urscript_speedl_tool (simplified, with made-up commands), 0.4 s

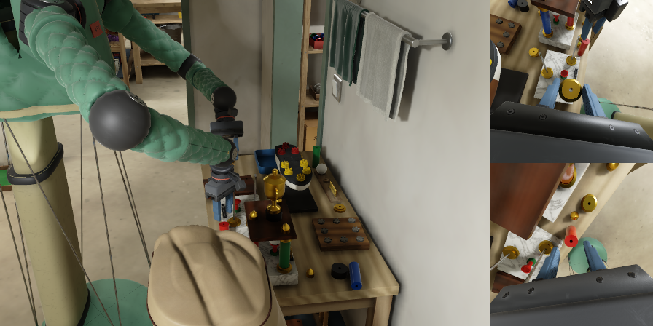R -69 848 1287, 0 100 0, -59 0 -81, 46. L -58 767 1507, 8 76 -64, -99 0 -13, 42. Base. Camera 980, 0 46 89, 100 0 0

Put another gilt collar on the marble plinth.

right: speedl(in_tool([0.000, 0.000, 0.000, 0.00, 0.00, 0.00]), a=5)
right: rq_move(149)
left: speedl(in_tool([-0.017, 0.001, 0.016, 0.00, 0.00, 0.00]), a=5)
left: rq_move(180)
set_base([0.000, 0.000, 0.000])
